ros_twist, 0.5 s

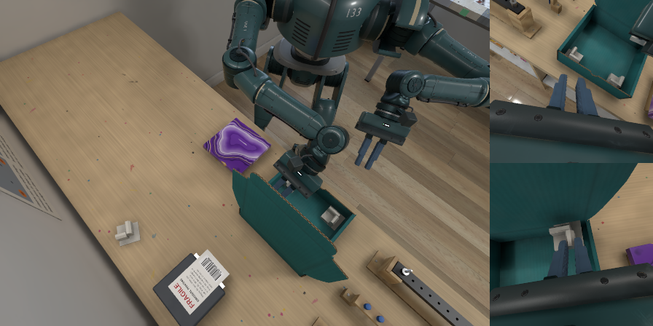R 628 -33 99, 53 -45 -72, -50 -85 16, 12. L 482 176 139, 70 -12 -70, -16 -99 0, 16. Base. Camera 877 -74 710, -47 -7 -88, -25 97 5

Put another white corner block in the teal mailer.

right_twist: {linear: {x: -0.010, y: -0.006, z: -0.081}, angular: {x: 0.00, y: 0.00, z: -0.02}}
right_gripper: {position: 0.008}
left_twist: {linear: {x: 0.000, y: 0.000, z: 0.000}, angular: {x: 0.00, y: 0.00, z: 0.00}}
left_gripper: {position: 0.016}
cmd_vel: {linear: {x: 0.000, y: 0.000}, angular: {z: 0.000}}
